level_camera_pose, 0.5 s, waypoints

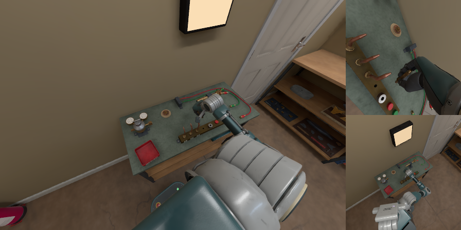R 182 620 435, 38 92 8, -66 21 72, 1, tips 16 38 124, 25 55 126, 7 52 125, -10 41 57, -22 41 52. Base. Head -35 55. Camera 751, 0 82 57, 100 0 0
R545655359538592508434521572001t500500500i500500500m500500500r500500500l500500500 B500500500 E500500

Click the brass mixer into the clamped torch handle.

R537653369562577513432546557000t501510498i498494498m499496499r499501499l500501499
